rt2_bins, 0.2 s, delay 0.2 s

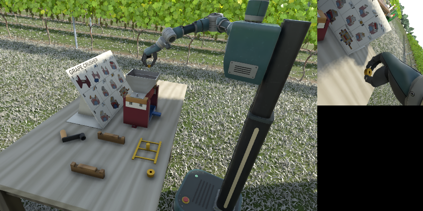R 595 -144 962, 14 -16 -98, 81 59 2, 20, tips 16 29 124, 24 63 125, 6 64 126, -10 43 56, -22 42 51. Base. Camera 4 902 1325, 37 -79 -48, -88 -47 8

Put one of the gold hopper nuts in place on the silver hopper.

0 137 133 151 116 115 129 242 128 128 128 128 128 128 128 128 128 128 128 128 128 128 128 128 128 128
